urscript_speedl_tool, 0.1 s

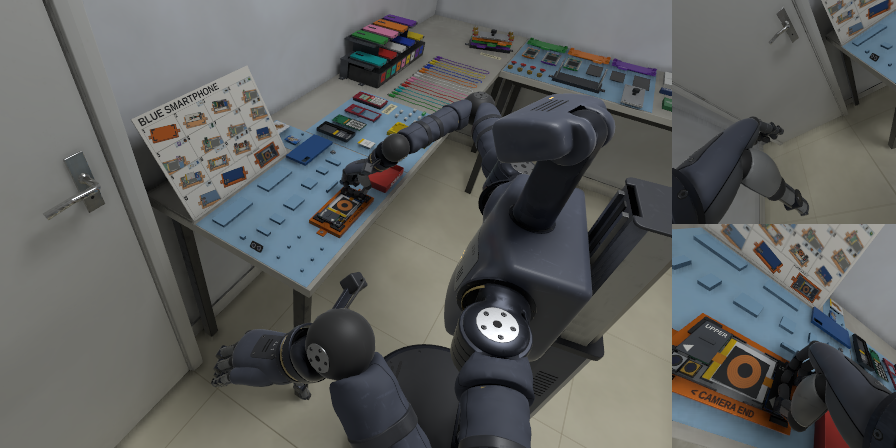R 103 780 938, 0 100 -7, -79 4 61, 0, tips 17 35 105, 19 52 106, 6 44 65, -10 41 58, -22 41 53. L -62 580 273, 0 100 0, 93 0 -37, 96, tips 15 12 123, 21 -106 124, 4 -106 125, -13 -107 122, -28 -104 102. Base. Camera 800, 5 69 72, 100 -7 0

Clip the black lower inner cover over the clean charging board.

speedl(in_tool([0.000, 0.000, 0.000, 0.00, 0.00, 0.00]), a=5) # right
rq_move(254) # right
set_thumb([0.000, 0.000, 0.000]) # right
set_index([0.000, 0.000, 0.000]) # right
set_middle([0.000, 0.000, 0.000]) # right
set_ring([0.000, 0.000, 0.000]) # right
set_little([0.000, 0.000, 0.000]) # right
speedl(in_tool([0.000, 0.000, 0.000, 0.00, 0.00, 0.00]), a=5) # left
rq_move(0) # left
set_thumb([0.000, 0.000, 0.000]) # left
set_index([0.000, 0.000, 0.000]) # left
set_middle([0.000, 0.000, 0.000]) # left
set_ring([0.000, 0.000, 0.000]) # left
set_little([0.000, 0.000, 0.000]) # left
set_base([0.000, 0.000, 0.00])
